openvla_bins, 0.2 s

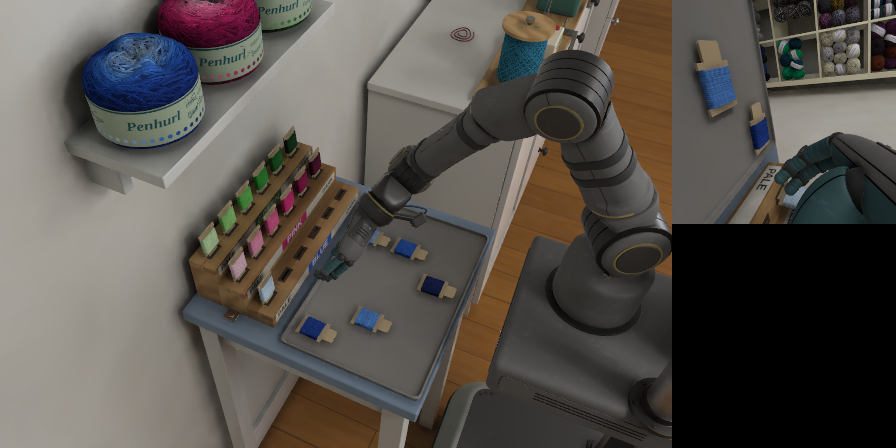R -11 67 1093, -55 40 73, -38 66 -65, 43, tips 12 11 105, 18 67 106, 3 67 105. Base. Camera 922, 0 -68 -74

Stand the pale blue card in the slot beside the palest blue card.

139 117 140 117 148 111 136 128 128 128 128 128 128 128 128 128 128 128 128
